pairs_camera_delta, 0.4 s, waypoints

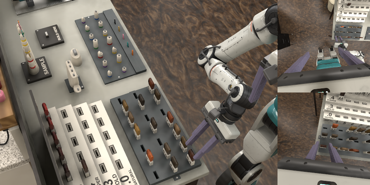R 178 182 1235, -47 66 58, -39 -75 54, 43. L 298 56 820, -1 59 81, -56 -68 48, 128. Camera 1991, 1 -59 -81

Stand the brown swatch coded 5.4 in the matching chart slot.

R: position x=-1 y=+34 z=+47 rotation rx=+0.0 ry=+0.1 rz=-0.1 | L: position x=+0 y=+0 z=+0
